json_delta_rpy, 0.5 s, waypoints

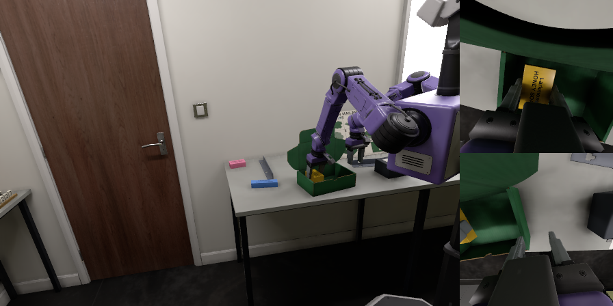R 434 -92 119, 0 0 -100, -26 -97 0, 50. L 528 92 67, 21 -6 -98, -25 -97 0, 55. Base. Camera -370 1048 695, 83 -44 -35, -50 -86 -10

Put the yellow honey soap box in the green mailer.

{"right": {"position": {"x": -0.9, "y": 0.2, "z": 0.6}}, "left": {"position": {"x": 13.6, "y": -3.0, "z": -38.9}, "rotation": {"roll": 0.0, "pitch": -0.3, "yaw": 0.0}, "grip": 0.56}}
